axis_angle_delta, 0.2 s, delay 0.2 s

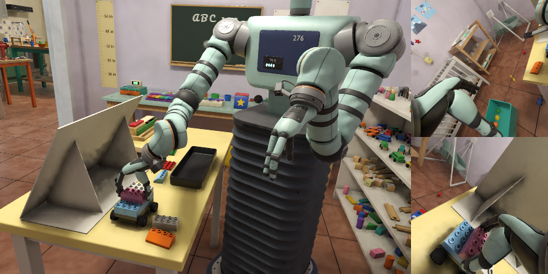R 548 -176 65, 0 1 -100, 39 -92 -1, 64, tips 13 1 104, 18 77 106, 4 77 105. L 470 173 243, 0 0 -100, -100 0 0, 81, tips 13 10 103, 18 -89 104, 3 -90 105. Base. Camera 938 341 457, -75 -57 -33, -61 79 5

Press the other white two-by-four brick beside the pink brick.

right position: -0.9 3.9 3.9; rotation: 0.07 0.00 1.00 2.5; gripper: 7.8; thumb: 0.0 -0.8 0.0; index: 0.0 0.7 0.0; middle: 0.0 0.7 0.0
left position: 0.0 0.0 0.0
base: 0.0 0.0 0.0
